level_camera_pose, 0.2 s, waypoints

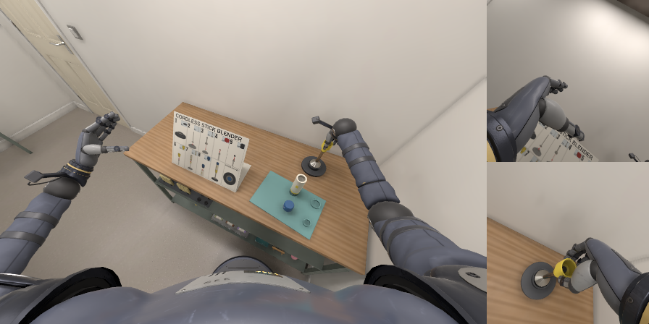R 400 607 534, 0 100 3, 56 -2 83, 35, tips 15 22 124, 21 72 126, 4 73 126, -12 64 122, -28 66 109. L -388 375 377, 90 -6 44, 42 43 -80, 96, tips 15 12 123, 21 -106 124, 4 -106 125, -13 -107 122, -28 -104 102. Camera 811, 0 82 57, 100 0 0
R600652383500600503556498583035t500500500i500500500m500500500r500500500l500500500 L403594344590494544542543420096t500500500i500500500m500500500r500500500l500500500

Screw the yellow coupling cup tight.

R600653383501600500586499552021t504534489i499479494m501486496r499500500 L403594345589494545543543421096
